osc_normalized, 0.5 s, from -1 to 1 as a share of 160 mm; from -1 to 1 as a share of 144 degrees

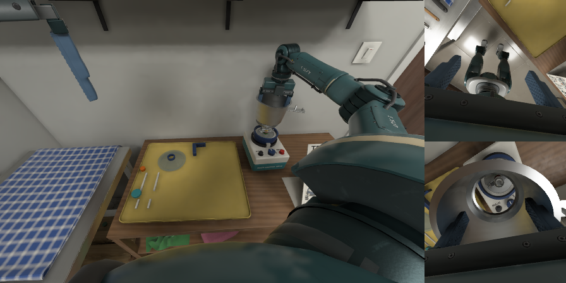R 441 -599 1081, 1 0 -100, -70 -71 -1, 96. L 352 33 1337, 0 0 -100, 0 -100 0, 110. Base. Head -35 42. Camera 98 -48 1422, 61 -43 -67, -57 -82 0

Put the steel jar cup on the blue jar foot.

[0.029, -0.104, -0.109, -0.001, 0.001, 0.088, -1.00, 0.000, 0.000, 0.000, 0.000, 0.000, 0.000, -1.00, 0.000, 0.000, 0.000, 0.000, 0.000]
